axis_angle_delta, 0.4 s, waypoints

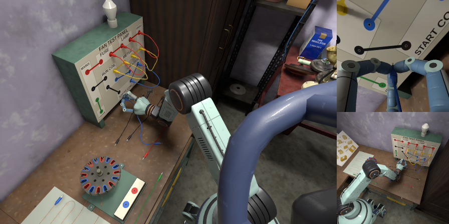R 623 -261 146, 100 0 0, 0 0 -100, 6, tips 0 -11 130, 11 5 132, -9 4 131. Base. Camera 140 236 852, 26 -58 -77, -88 -46 5

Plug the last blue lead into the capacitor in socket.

position: -3.5 -7.9 2.7; rotation: 0.96 0.24 -0.14 23.1; gripper: 0.0; thumb: 0.0 0.4 -0.2; index: -1.3 -0.4 -0.9; middle: 1.3 -0.3 -0.9
base: 0.0 0.0 0.0
